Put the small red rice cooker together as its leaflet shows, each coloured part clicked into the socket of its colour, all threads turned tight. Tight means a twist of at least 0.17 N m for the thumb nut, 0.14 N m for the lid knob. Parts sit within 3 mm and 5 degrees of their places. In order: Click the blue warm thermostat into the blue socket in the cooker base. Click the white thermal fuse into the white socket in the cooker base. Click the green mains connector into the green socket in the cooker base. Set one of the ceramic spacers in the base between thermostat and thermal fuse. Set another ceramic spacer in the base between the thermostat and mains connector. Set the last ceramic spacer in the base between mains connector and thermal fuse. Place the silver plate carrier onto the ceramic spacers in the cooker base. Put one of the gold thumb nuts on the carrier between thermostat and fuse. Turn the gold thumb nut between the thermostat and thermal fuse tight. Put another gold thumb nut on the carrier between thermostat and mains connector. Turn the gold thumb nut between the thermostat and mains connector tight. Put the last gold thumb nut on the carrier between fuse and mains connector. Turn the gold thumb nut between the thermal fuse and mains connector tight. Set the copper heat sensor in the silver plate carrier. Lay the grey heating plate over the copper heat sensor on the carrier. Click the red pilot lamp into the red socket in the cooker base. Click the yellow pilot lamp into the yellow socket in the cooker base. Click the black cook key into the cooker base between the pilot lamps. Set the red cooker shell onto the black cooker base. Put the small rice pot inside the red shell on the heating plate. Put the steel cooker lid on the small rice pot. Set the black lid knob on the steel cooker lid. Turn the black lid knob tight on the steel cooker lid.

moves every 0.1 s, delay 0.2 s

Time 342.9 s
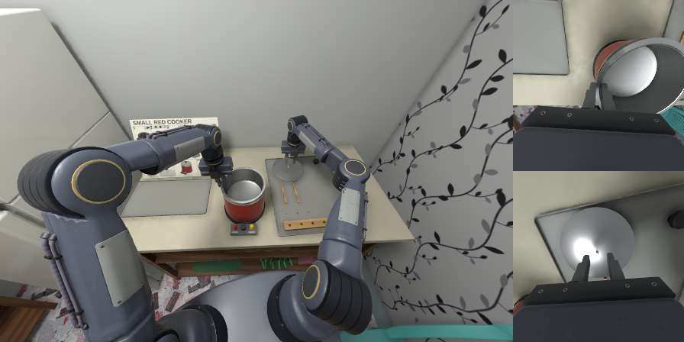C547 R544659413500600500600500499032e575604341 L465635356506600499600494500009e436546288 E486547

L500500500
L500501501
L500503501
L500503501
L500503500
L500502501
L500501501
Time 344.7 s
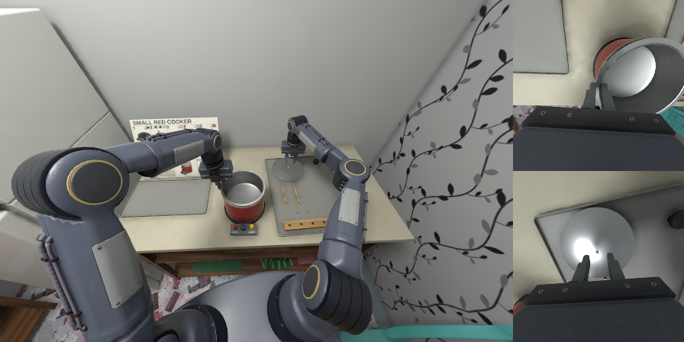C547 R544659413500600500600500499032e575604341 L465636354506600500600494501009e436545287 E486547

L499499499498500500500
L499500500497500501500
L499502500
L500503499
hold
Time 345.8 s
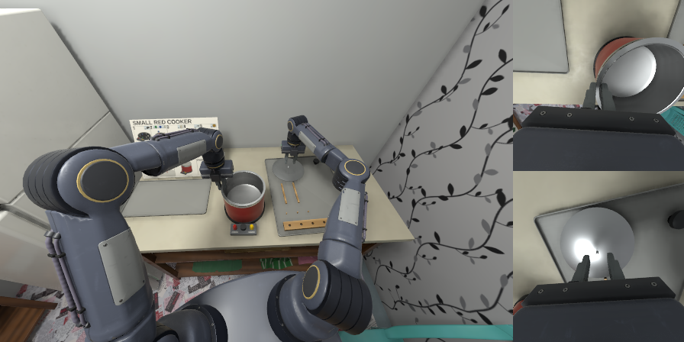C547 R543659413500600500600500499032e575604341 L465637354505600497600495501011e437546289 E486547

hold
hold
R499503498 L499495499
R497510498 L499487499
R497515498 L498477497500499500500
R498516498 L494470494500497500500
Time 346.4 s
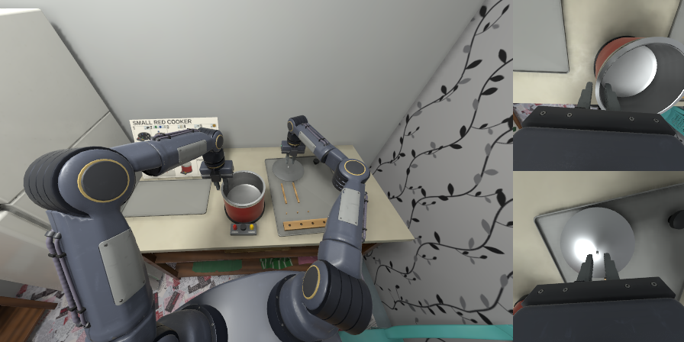C547 R543660413500600500600500499020e575604341 L465637354504600496600496501022e437546289 E486547

R499512498 L485469487500494500500
R499505499 L475475479500490501500
L468480472501487502500
L465483469501485502500
L464485469501485502500
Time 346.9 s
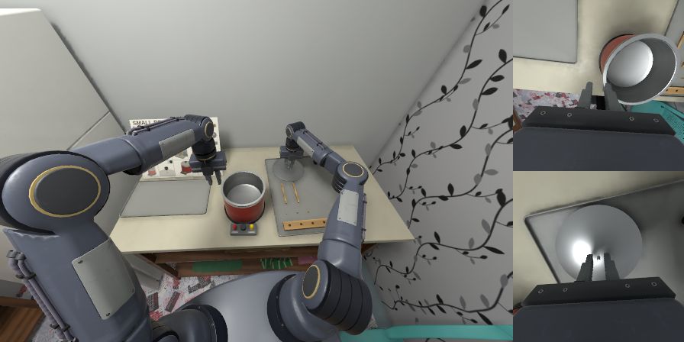C547 R543667412500600500600500499020e575607341 L459623349504600497599496510022e433541279 E486547

R500498499 L464486470500485502500
L466489471500486502500
L469493472500487501500
L476499479500490501500
L485504487500494501500
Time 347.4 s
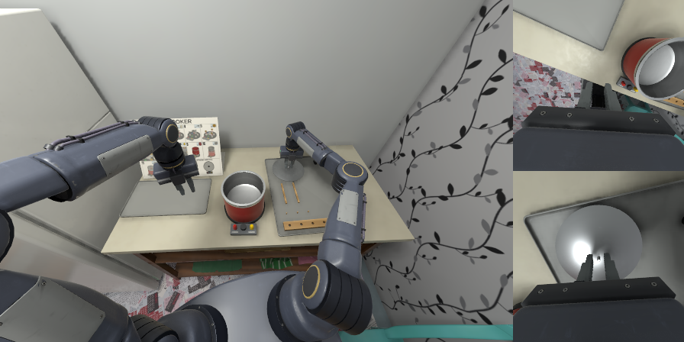C547 R543667412500600500600500499020e575607341 L440615333501600500593499537022e425535260 E486547

L494507495
R500500499500501500500 L498505498500499500500
L499502498
hold
hold
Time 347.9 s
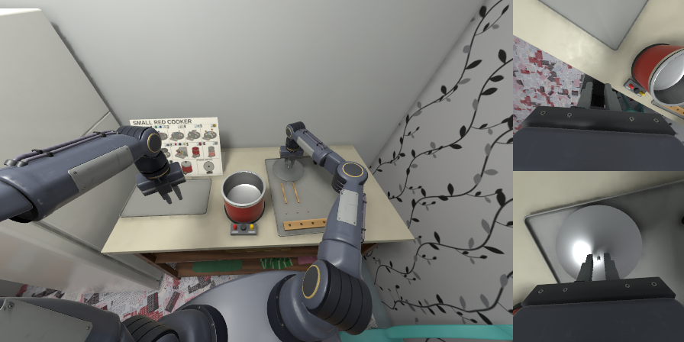C547 R543667413500600500600500499020e575607341 L433617327500600500589500546022e422534254 E486547

L500500499
hold
R500498499500500500480
hold
R499499499
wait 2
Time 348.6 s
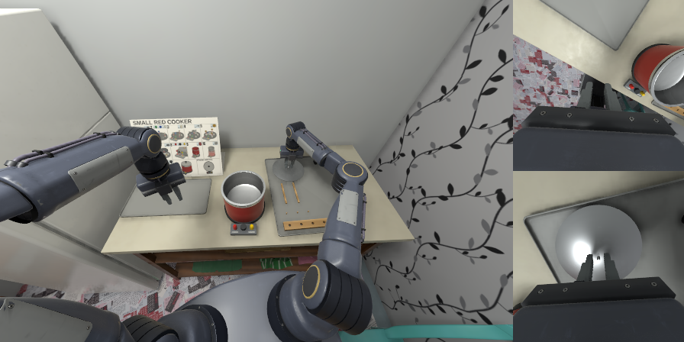C547 R543667412500600500600500498020e575607341 L433618327500600500588500547022e422534254 E486547

hold
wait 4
R500493499e499501500
R500487499e498498501
R500478499e498491499
R499471498e496487501
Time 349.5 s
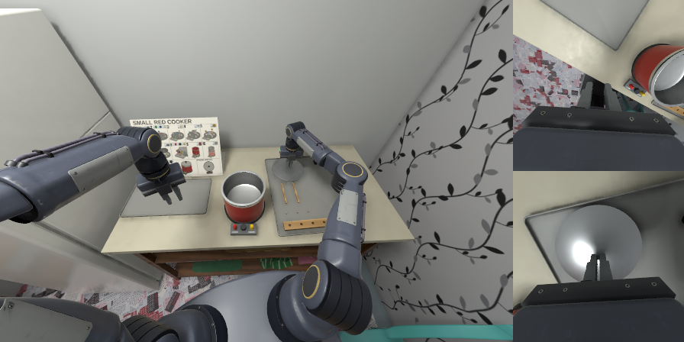C547 R543666412500600500600500498005e575607341 L433617327500600500588500547022e422534253 E486547

R498465496500499500500
R496459495
R494457493500499500500
R491456491500498500500
R487458487500497500500e495482497
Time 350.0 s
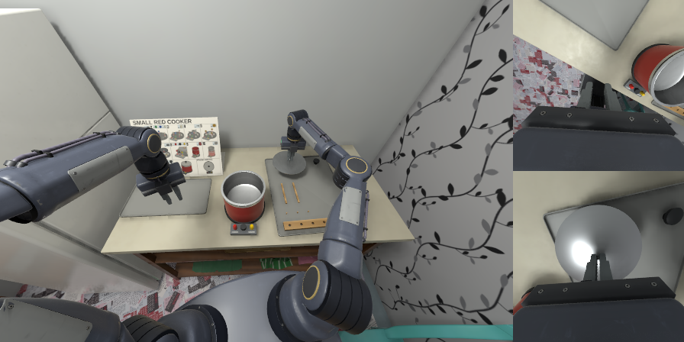C547 R542650411500600500600500499005e574599340 L433617327500600500588500547022e422534253 E486547

R483459482500497500500
R479464477500496500500e497476494
R474469473500495500500e497470490
R470478468500494500500e499473489
R467485465500493500500
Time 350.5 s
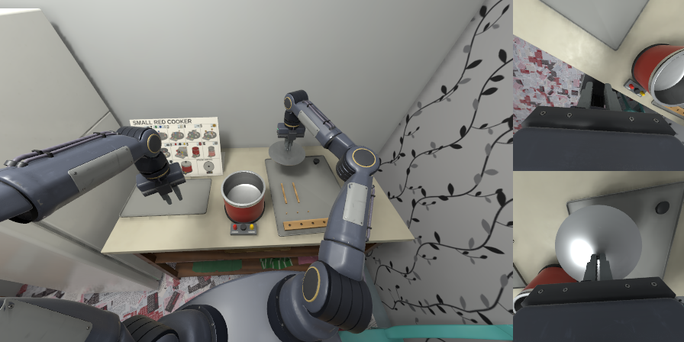C547 R534628404500600500600500505005e573587337 L433617327500600500588500547022e422534253 E486547

R464490463500492500500
R463494463499492500500
R462496461499493500500e495495499
R463497462500493500500e493497501
R465497464500493501500e491497502
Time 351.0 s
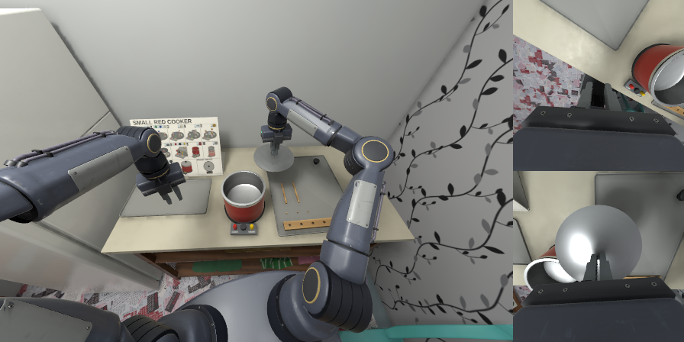C547 R516621385500600500598500518005e572576333 L433617327500600500588500547022e422534254 E486547

R466497465500493501500e488497503
R467499465500493500500
R468501467500493500500
R471504470500494500500
R475508473499495500500e486504506
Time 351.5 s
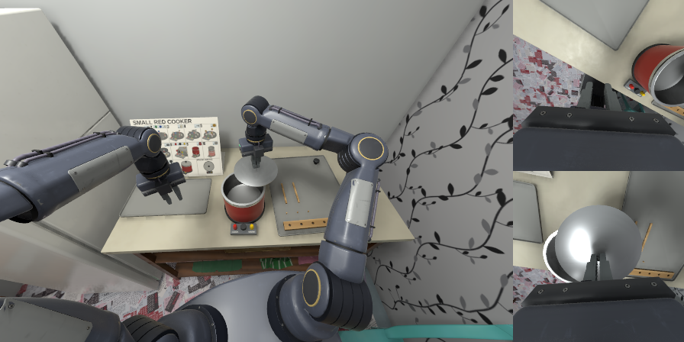C547 R497620366500600500595500531005e567574334 L433617327500600500588500547022e422534254 E486547

R484512482499497501500e491508507
R492513491500498501500
R498508496
hold
hold
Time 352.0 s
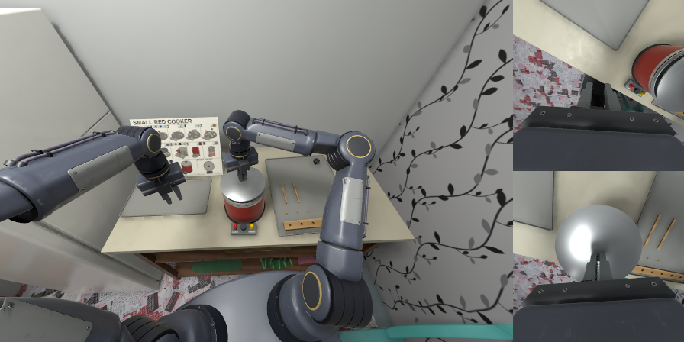C547 R485625355500600500592500538005e561575336 L433617327500600500588500547022e422534254 E486547

R500499499
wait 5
R501501500
R502504500
R502505500
R502504499
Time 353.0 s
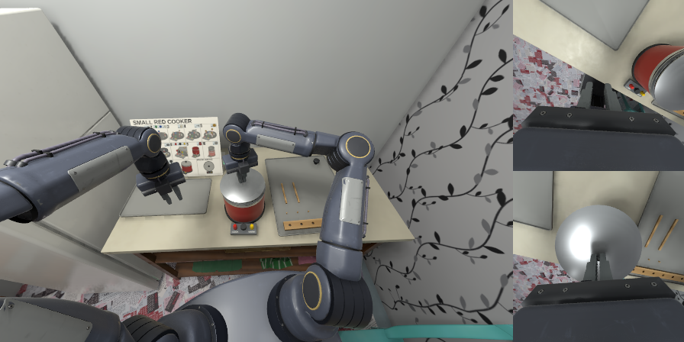C547 R485627355500600500592500538005e561575336 L433617327500600500588500547022e422534254 E486547

R501504499
R500504499
R500503499
R500503499
R500503499
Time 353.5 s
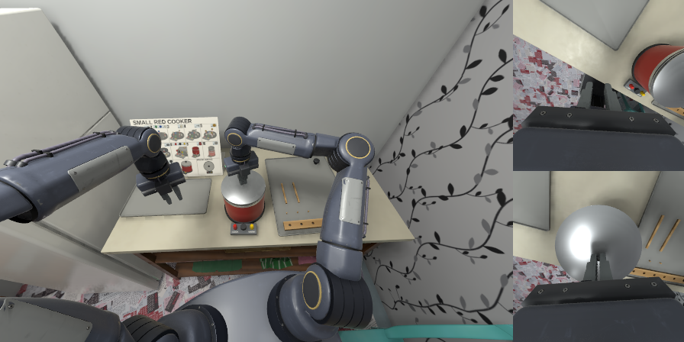C547 R486630355500600500592500538005e562576337 L433617327500600500588500547022e422534254 E486547

hold
R500499499
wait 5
R500499499500500500540
R500499499500500500540
R500499499500500500540
R500499499500500500540
R500499499500500500540
R501500499500500500526
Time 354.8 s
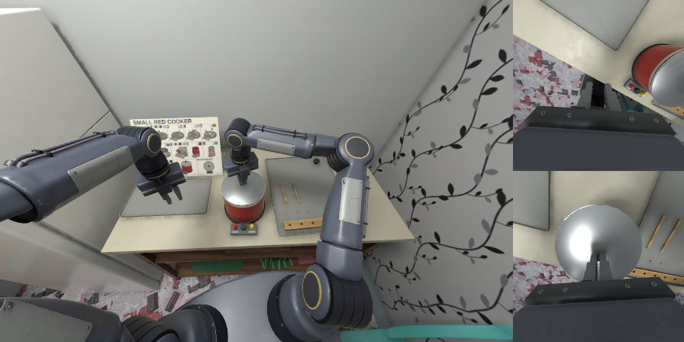C547 R486630355500600500592500538008e562576337 L433617327500600500588500547022e422534254 E486547

hold
hold
R500497499
R500490499
R503482501
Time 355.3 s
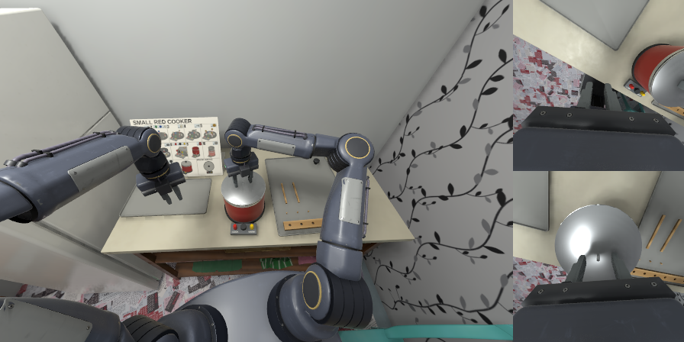C547 R486631355500600500592500538048e562576337 L433617327500600500588500547022e422534254 E486547

R514480509501503500500
R527482518502505500500e517494491
R537488525502507500500e523498491
R540493528502508500500e524500491
R542497529502508500500e523501491
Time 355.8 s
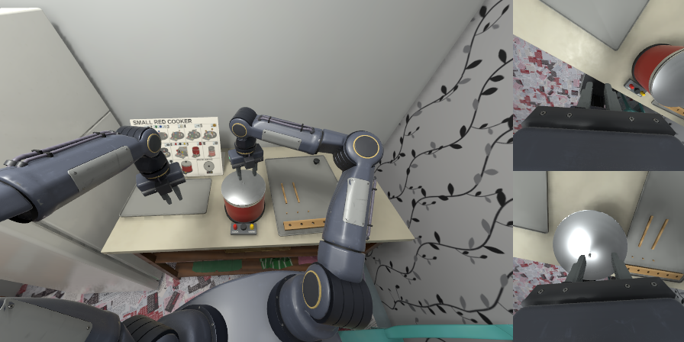C547 R490623358500600501593500536048e566573334 L433617327500600500588500547022e422534254 E486547

R543499530502508500500e522502491
R543501530502508500500e519503492
R544501530502508500500e517504493
R544501530502508500500e514504494
R544501531502509500500e512505496
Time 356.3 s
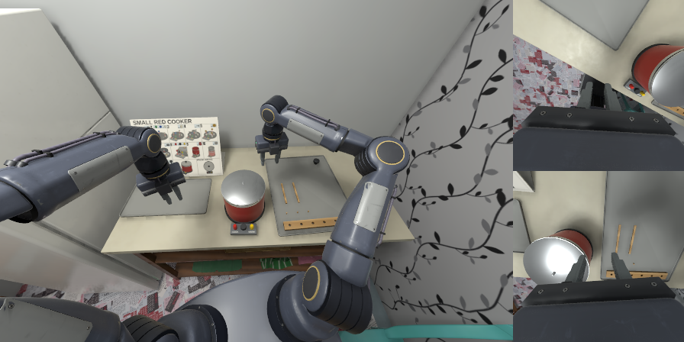C547 R512621374500600504598500522048e578574328 L433617327500600500588500547022e422534254 E486547

R543501530502508499500e509506498
R543501530503508499500e507506499
R544501530503508500500e505507501
R543501530502508500500e502508503
R544500531502509500500e498509506
